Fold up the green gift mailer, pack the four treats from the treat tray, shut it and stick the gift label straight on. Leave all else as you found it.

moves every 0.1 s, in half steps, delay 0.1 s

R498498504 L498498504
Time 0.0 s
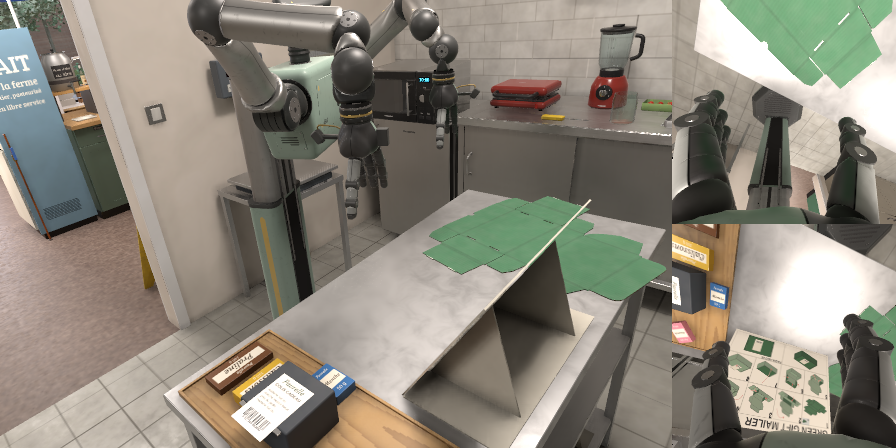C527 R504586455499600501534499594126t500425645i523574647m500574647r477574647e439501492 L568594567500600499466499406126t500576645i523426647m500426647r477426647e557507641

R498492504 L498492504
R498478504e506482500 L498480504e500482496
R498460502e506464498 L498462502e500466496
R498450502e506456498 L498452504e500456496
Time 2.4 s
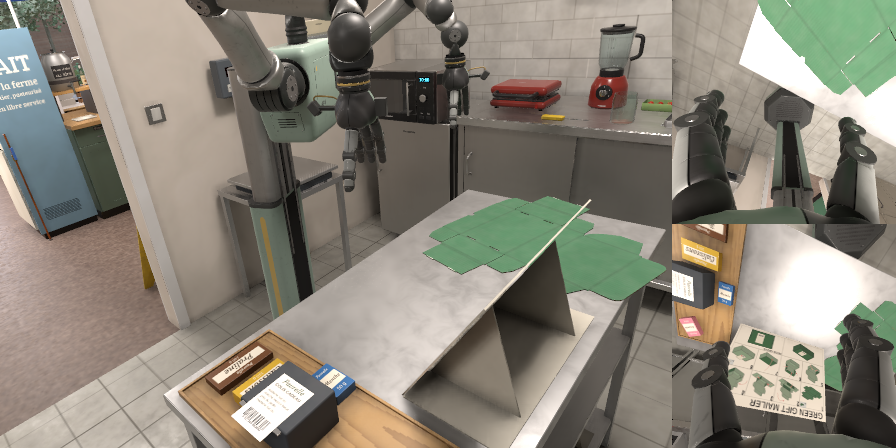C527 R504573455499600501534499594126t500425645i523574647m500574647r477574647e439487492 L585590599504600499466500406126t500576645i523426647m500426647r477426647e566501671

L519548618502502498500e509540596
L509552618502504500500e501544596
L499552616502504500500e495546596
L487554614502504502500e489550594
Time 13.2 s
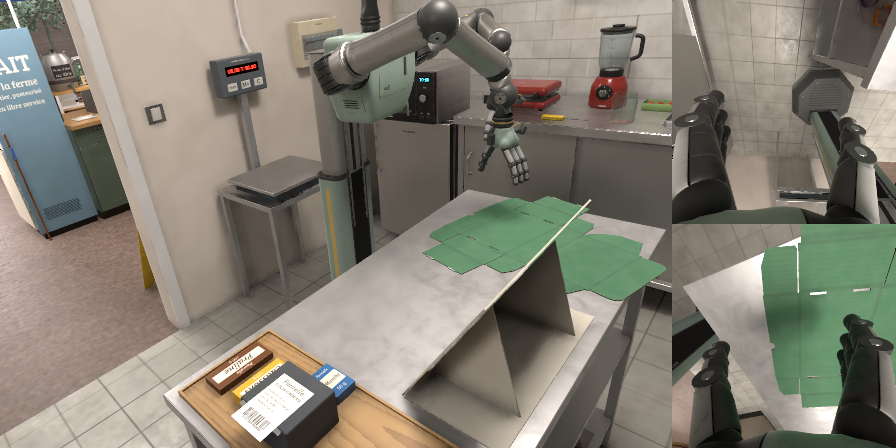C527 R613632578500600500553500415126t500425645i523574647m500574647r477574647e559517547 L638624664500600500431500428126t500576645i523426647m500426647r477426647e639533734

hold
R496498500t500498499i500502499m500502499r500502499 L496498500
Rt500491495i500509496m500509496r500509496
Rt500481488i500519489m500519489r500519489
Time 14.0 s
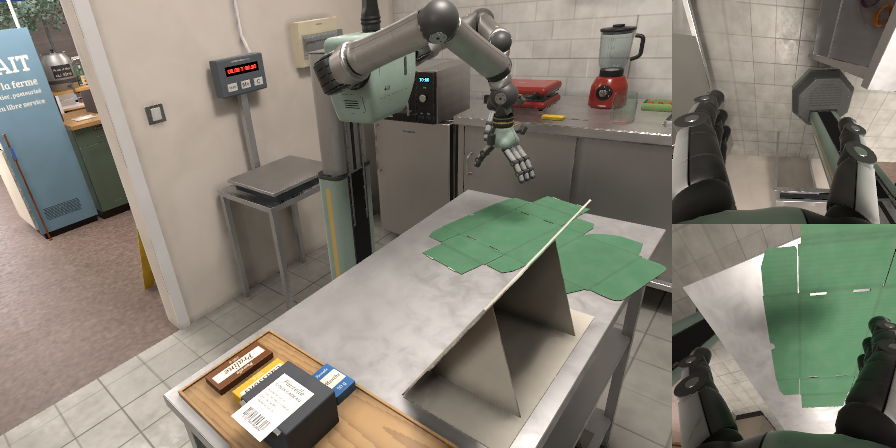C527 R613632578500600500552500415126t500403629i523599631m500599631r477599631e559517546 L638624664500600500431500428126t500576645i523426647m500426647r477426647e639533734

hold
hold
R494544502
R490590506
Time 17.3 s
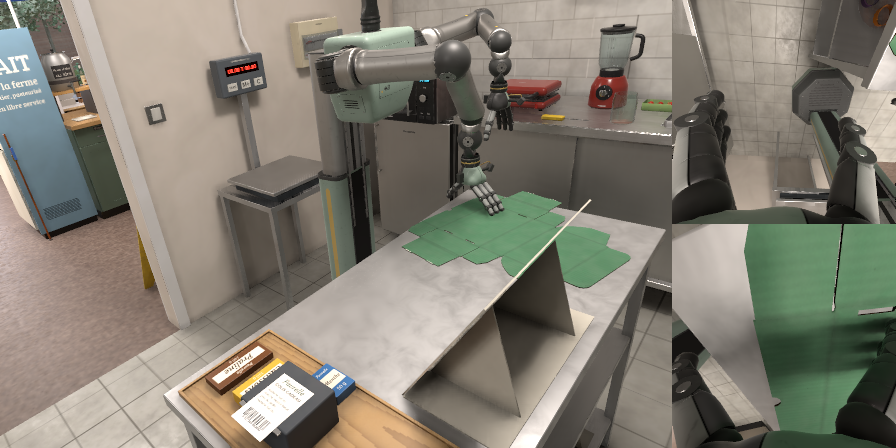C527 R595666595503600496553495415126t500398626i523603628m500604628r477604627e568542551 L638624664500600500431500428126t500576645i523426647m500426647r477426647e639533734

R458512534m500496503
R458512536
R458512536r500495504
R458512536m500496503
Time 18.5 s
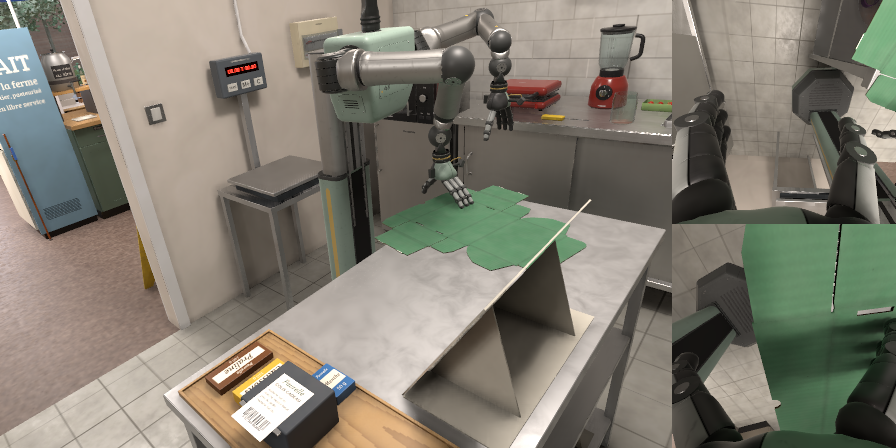C527 R577667613504600494553493416126t500398625i523603628m500603628r477603628e573546561 L638624664500600500431500428126t500576645i523426647m500426647r477426647e639533734

hold
R486512508
R484502512
R478484520
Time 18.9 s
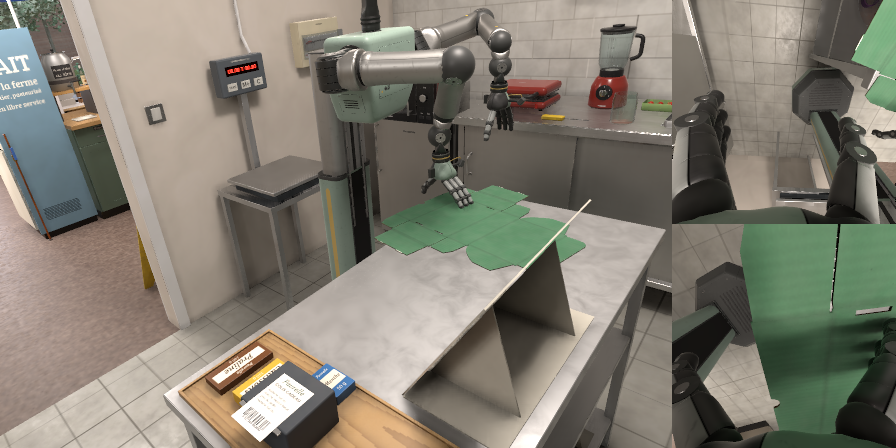C527 R577666613504600494553493416126t500398625i523601629m500601630r477601630e574546561 L638624664500600500431500428126t500576645i523426647m500426647r477426647e639533734

R480484518
R490500510i500501500m500499501r500499501
R496510502i500502499m500504498
R496510500i500503498m500504497r500502499
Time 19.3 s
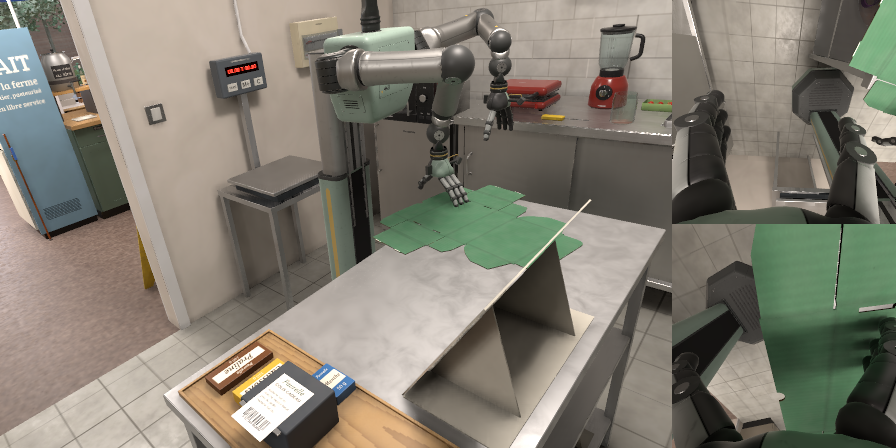C527 R575665616501600498553497415126t500398625i523601630m500599631r477598631e573546560 L638624664500600500431500428126t500576645i523426647m500426647r477426647e639533734

Rm500503498r500501500
Ri500501499r500501500
Ri500500499m500501499
Rr500499501
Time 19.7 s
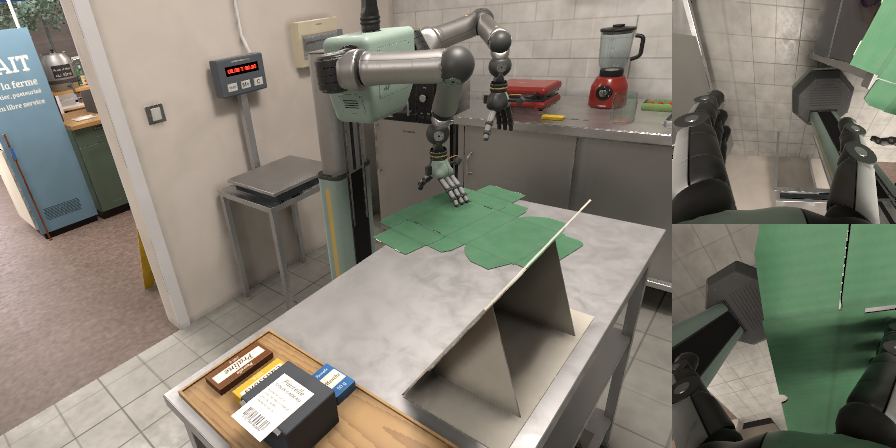C527 R575665616501600498553497415126t500398625i523603628m500603628r477603628e573546561 L638624664500600500431500428126t500576645i523426647m500426647r477426647e639533733

hold
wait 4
Rt500512511i500499500
Rt500516514
Rt500521515
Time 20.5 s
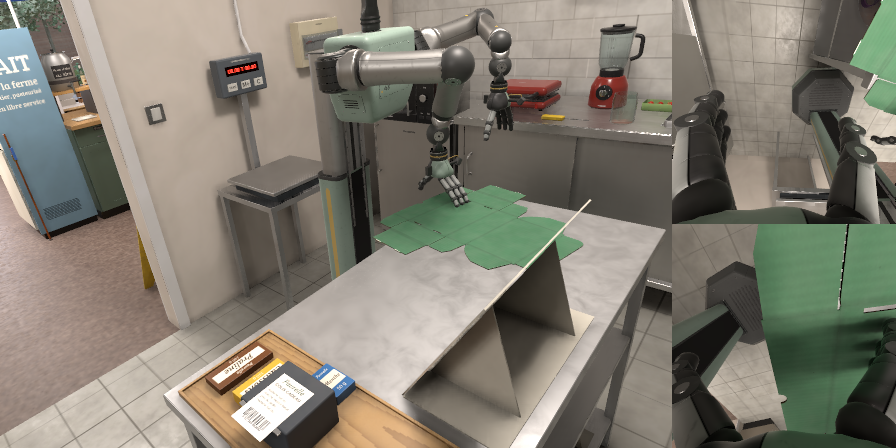C527 R575665616502600498553497415126t500402629i523601629m500602628r477602629e573546560 L638624664500600500431500428126t500576645i523426647m500426647r477426647e639533734

Rt500519512
Rt500526513i500501499
Rt500527511r500498501
Rt500528510
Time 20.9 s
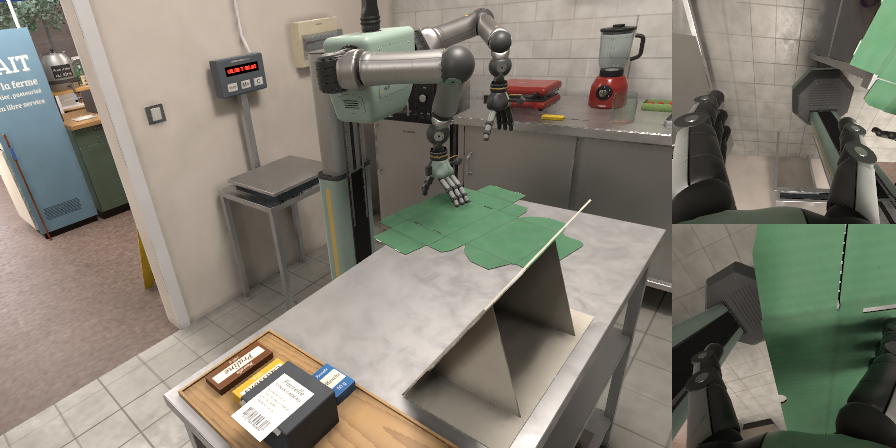C527 R575665616502600498553497415126t500426645i523601629m500602629r477602629e573546560 L638624664500600500431500428126t500576645i523426647m500426647r477426647e639533734

Rt500529508
Rt500529505r500499501
R496506500t500530502
Rt500531499
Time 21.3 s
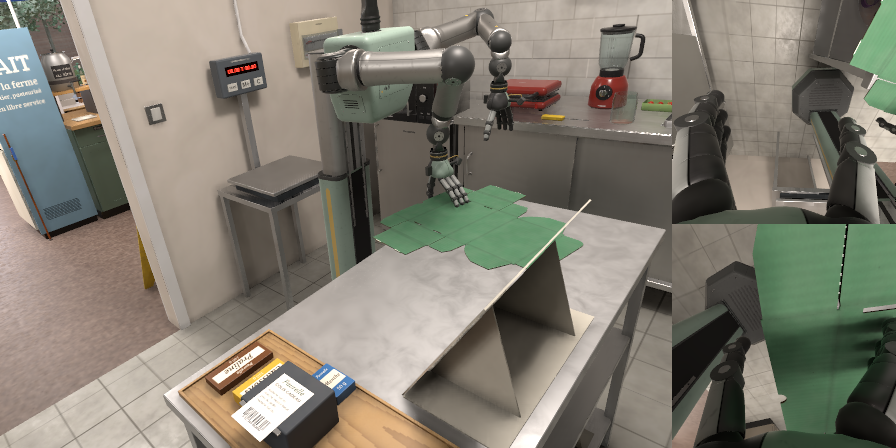C527 R575665616502600497553497415126t500453653i523602629m500602629r477602629e573546561 L638624664500600500431500428126t500576645i523426647m500426647r477426647e639533734

Rt500532496
R496504498506500504500t500508498
Rt500486499
Rt500486499i500499500
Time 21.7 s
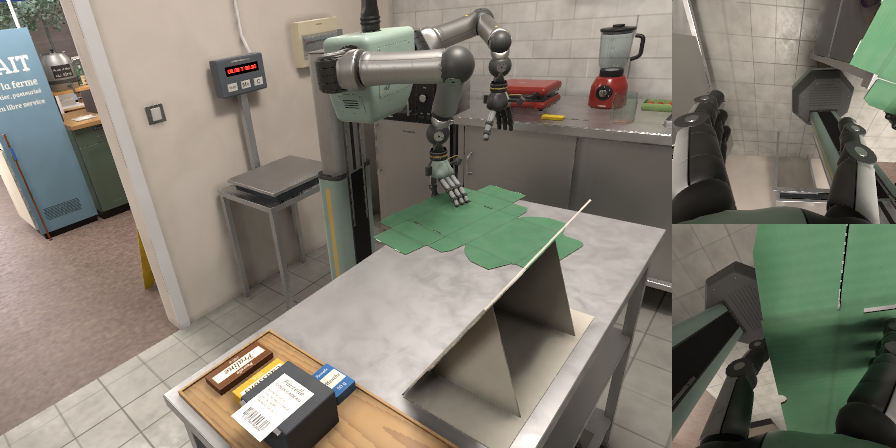C527 R575665616502600498553497415102t500483652i523602629m500602628r477602628e573546560 L638624664500600500431500428126t500576645i523426647m500426647r477426647e639533734

Rt500505497
Rt500529491
Rt500532488i500501499
Rt500530486
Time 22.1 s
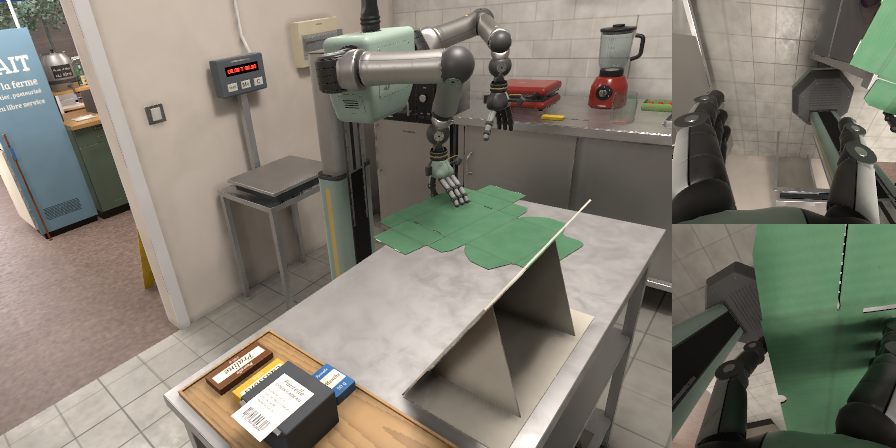C527 R575665616502600498553497415099t500486649i523601629m500602628r477602628e573546560 L638624664500600500431500428126t500576645i523426647m500426647r477426647e639533734

Rt500528484r500497502
Rt500526484i500499501m500499501
Rt500524481
Rt500523477
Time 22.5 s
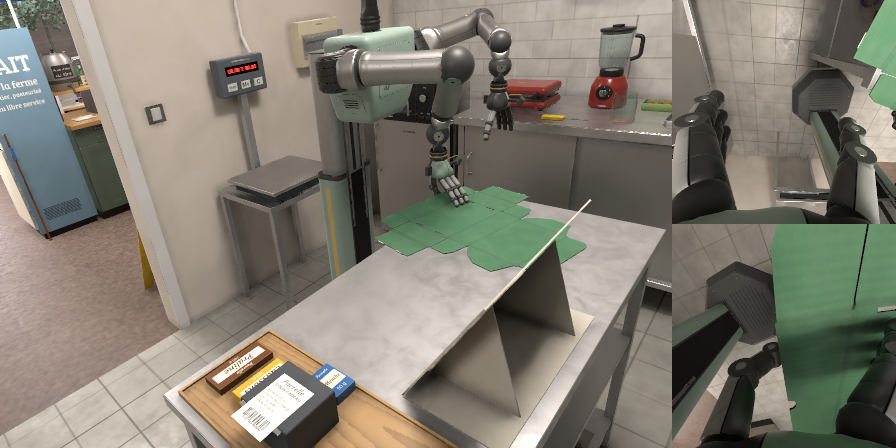C527 R575665616502600498553497415076t500510637i523603628m500604627r477603628e573547561 L638624664500600500431500428126t500576645i523426647m500426647r477426647e639533734

hold
hold
hold
R496502500
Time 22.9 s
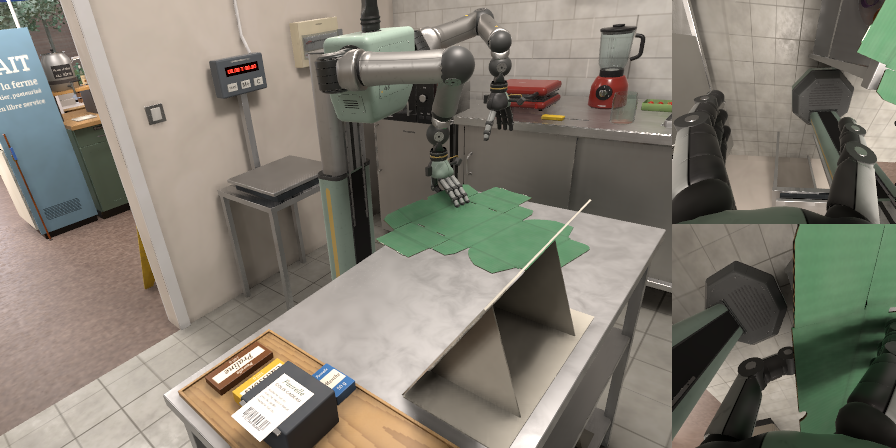C527 R575666616502600497553497415061t500525622i523604628m500604627r477603628e573547561 L638624664500600500431500428126t500576645i523426647m500426647r477426647e639533733

hold
R502502504506504504500
R528500514506516504500
R556498524508528502500e496528494
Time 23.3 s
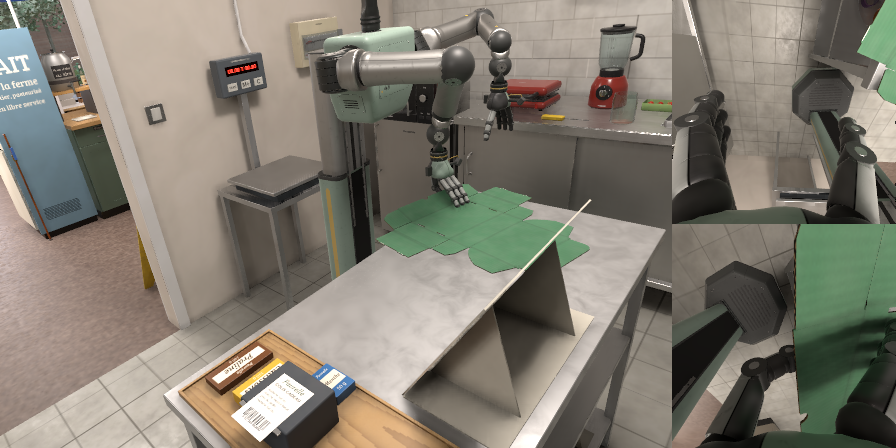C527 R575666616501600497552497415061t500526622i523604628m500604627r477603628e573547561 L638624664500600500431500428126t500576645i523426647m500426647r477426647e639533734

R572498525508536502500e496538494
R572498521506538502500e500532504
R574500517506540502500e504522514
R572500511506540502500
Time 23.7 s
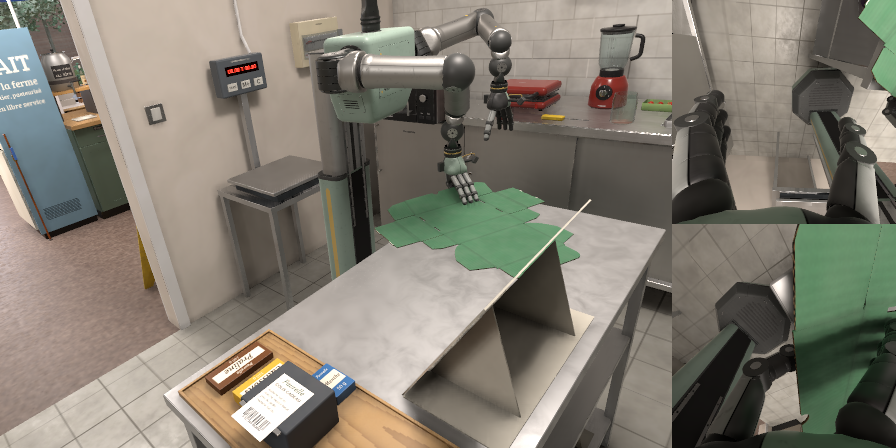C527 R591665621501600497527497404060t500526622i523603628m500604627r477603628e575553565 L638624664500600500431500428126t500576645i523426647m500426647r477426647e639533734

R572500505506540500500
R572500499506540500500
R570500493506540500500
R570500487506540500500
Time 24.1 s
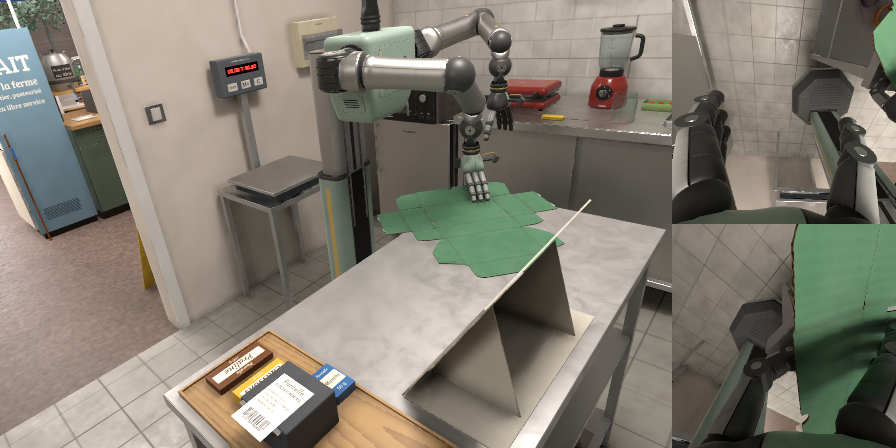C527 R605665622500600497503497400060t500526622i523603628m500604627r477603628e576554569 L638624664500600500431500428126t500576645i523426647m500426647r477426647e639533733

R566500483506540498500
R562500477506540498500
R560500473506540498500
R558500470506540498500
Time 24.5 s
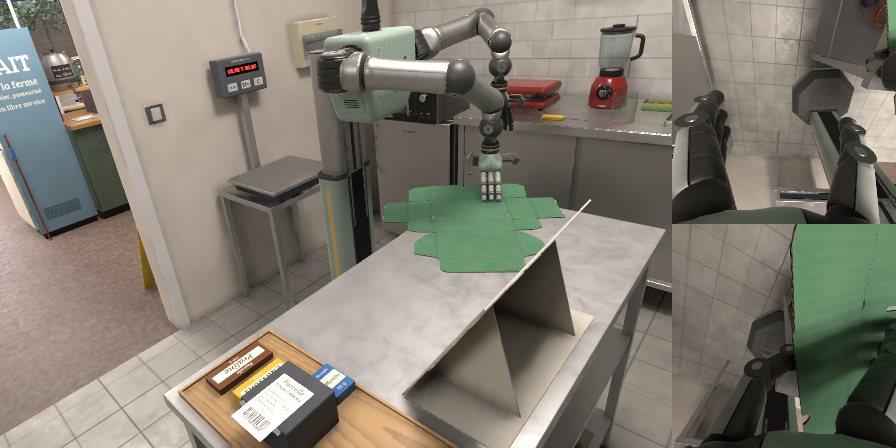C527 R622665618499600498471497404060t500526621i523603628m500604627r477603628e577558574 L638624664500600500431500428126t500576645i523426647m500426647r477426647e639533733

R556500464506540498500
R552500460504540496500
R548500454504540496500
R544500452506538496500
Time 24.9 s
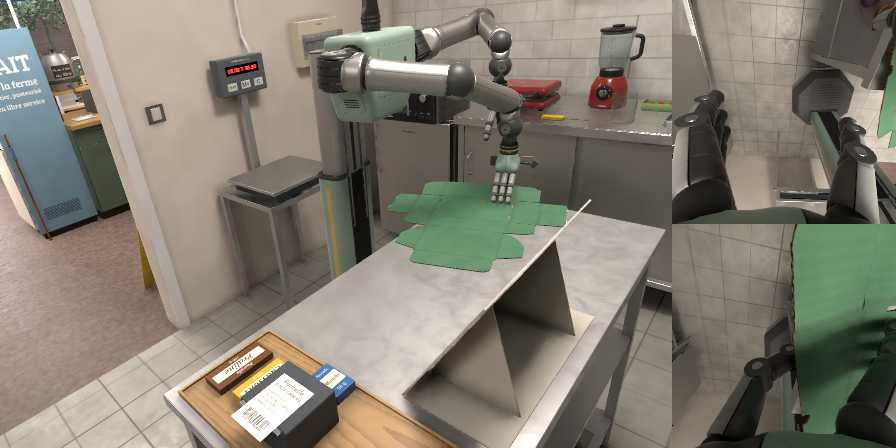C527 R632665611499600498448497414060t500526621i523603628m500604627r477603628e578559577 L638624664500600500431500428126t500576645i523426647m500426647r477426647e639533733

R540500448504540496500
R536500442504540496500
R529500440504538496500
R525500438504538494500
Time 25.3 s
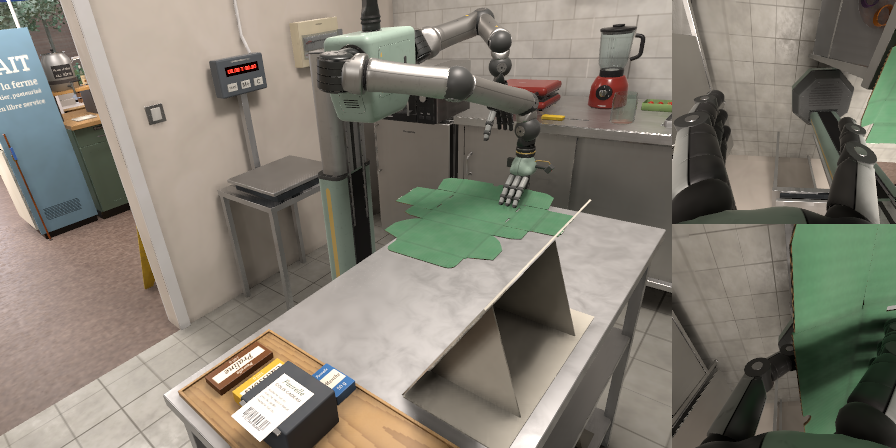C527 R641665600498600498426497432060t500527621i523603628m500604627r477603628e578562581 L638624664500600500431500428126t500576645i523426647m500426647r477426647e639533733

R521500436502540494500
R517502434502540496500e500510510
R513502434502538496500e500504500
R511500430502538494500e496504484
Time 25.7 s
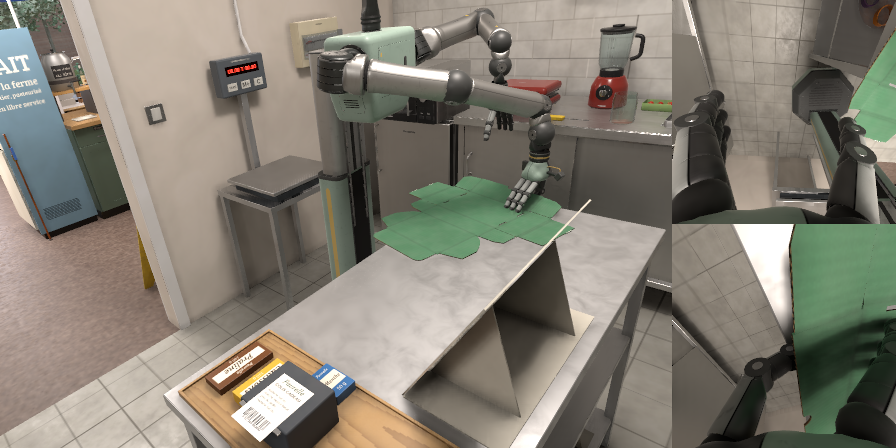C527 R647665585497600499409497459059t500527621i523603628m500604627r477603628e578565585 L638624664500600500431500428126t500576645i523426647m500426647r477426647e639533734

R505500428502540494500e492508478
R497500426502540494500e496508470
R493502426502538494500e492506462
R489502424500538494500e492502456
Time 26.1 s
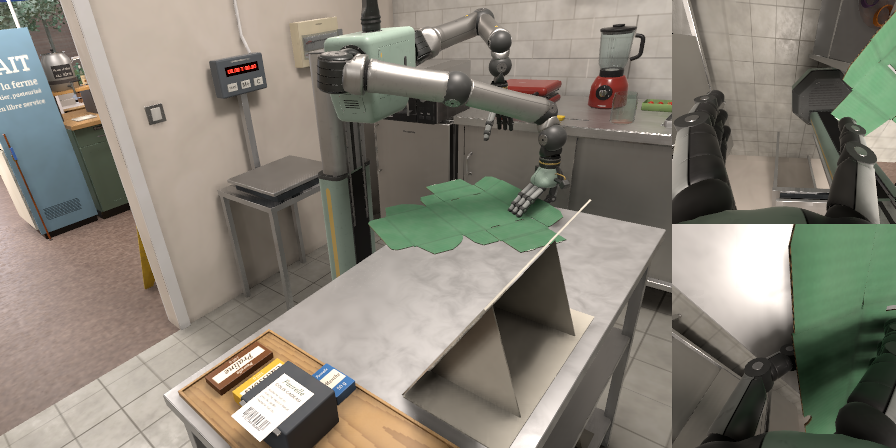C527 R647665569498600500401498486059t500527621i523603628m500604627r477603628e577566580 L638624664500600500431500428126t500576645i523426647m500426647r477426647e639533734

R483502426500538494500e492502452
R479502426500540494500e486502450
R475502426500540494500
R469502426500538496500
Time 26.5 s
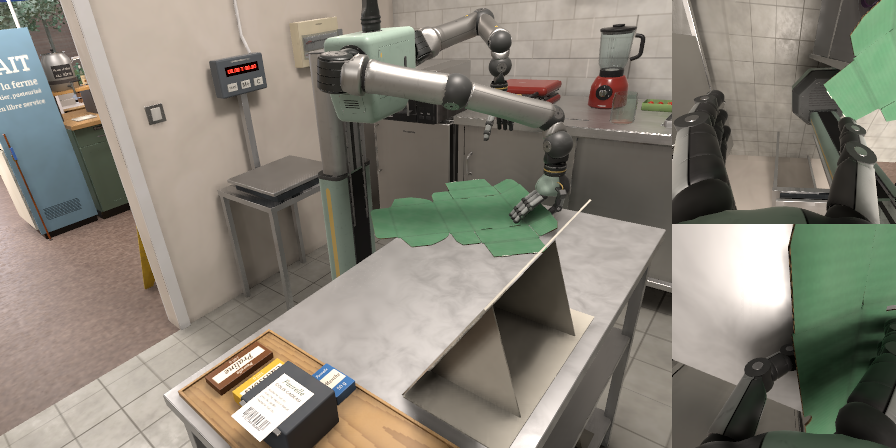C527 R643665553498600500401498514059t500527621i523603628m500604627r477603628e575565570 L638624664500600500431500428126t500576645i523426647m500426647r477426647e639533734

R463502428500538496500
R459502430498538494500
R455502432498538494500
R451502432498538494500
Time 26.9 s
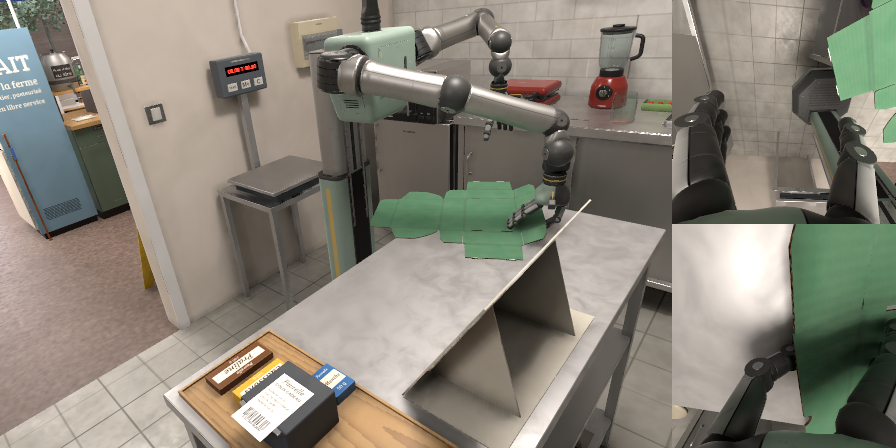C527 R636665540498600501407498538059t500527621i523603628m500604627r477603628e571564560 L638624664500600500431500428126t500576645i523426647m500426647r477426647e639533734

R447502436498538494500
R443502438498538494500
R437502441496540496500
R434502445496540496500
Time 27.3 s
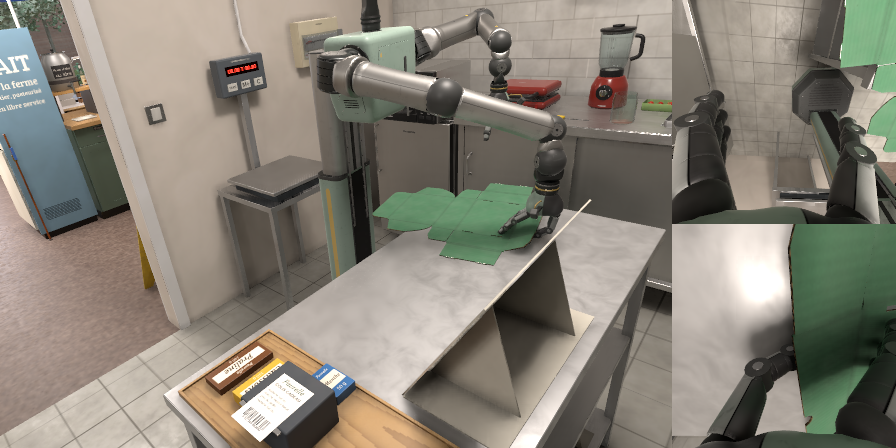C527 R625665527498600502422498562059t500527621i523603628m500604627r477603628e561563543 L638624664500600500431500428126t500576645i523426647m500426647r477426647e639533734

R430502449496538496500
R434502455496534496500
R458502472496520496500
R484502490496508496500
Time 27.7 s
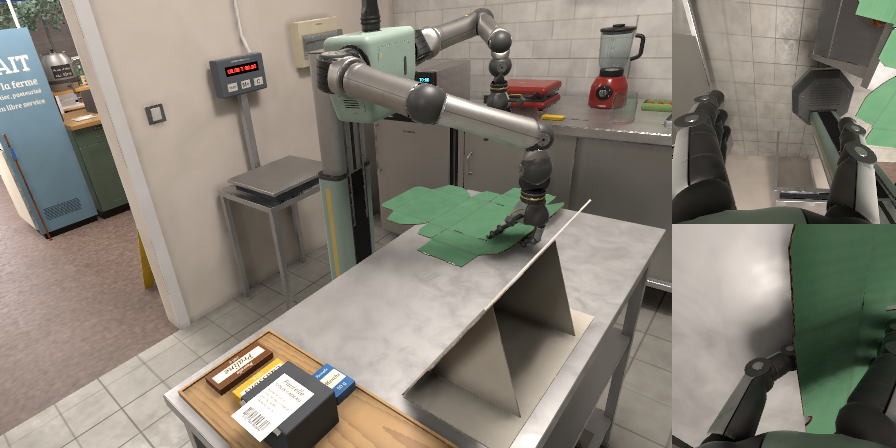C527 R610665515499600502443498582059t500527621i523603628m500604627r477603628e545562528 L638624664500600500431500428126t500576645i523426647m500426647r477426647e639533734

hold
hold
L474504466
L447510430
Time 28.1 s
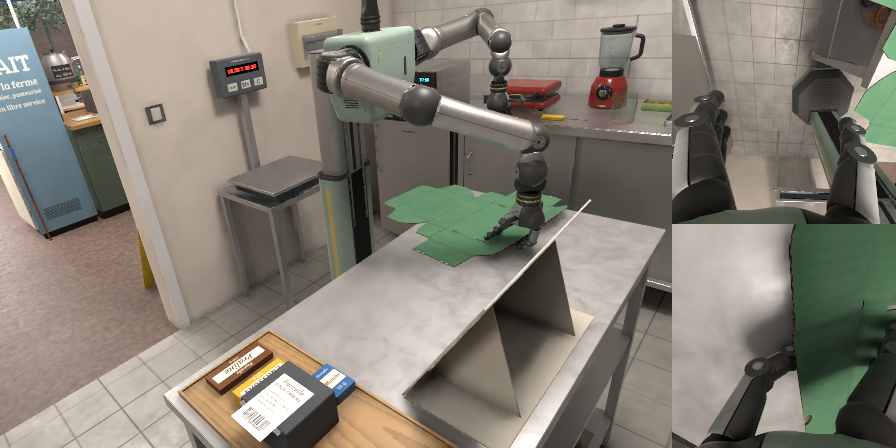C527 R610665515499600502444498583059t500527621i523603628m500604627r477602628e545562527 L638624663500600500431500428126t500576645i523426647m500426647r477426647e641532731

L435514415
L435514413e535478376
L435514417e525482372
L437514419
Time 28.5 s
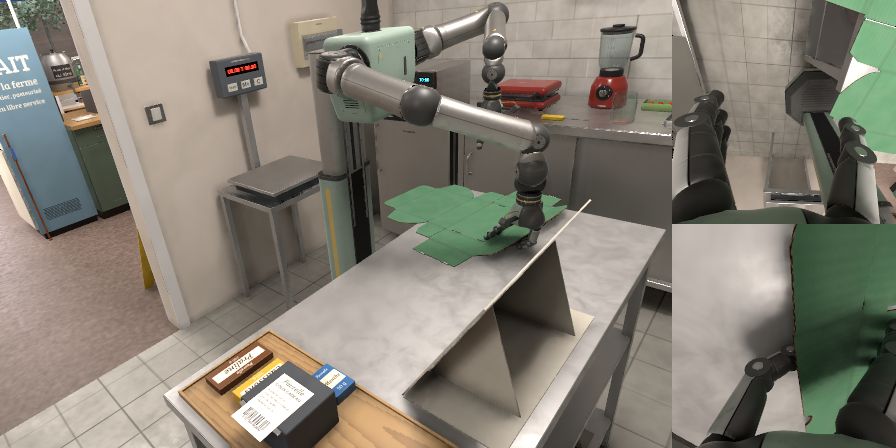C527 R610665515499600503444497583059t500527620i523604628m500604627r477603628e545563527 L625628645500600500431500428126t500576645i523426647m500426647r477426647e648527704

L437514419
L439514417
L439514417
L439514419500500498500e481504378
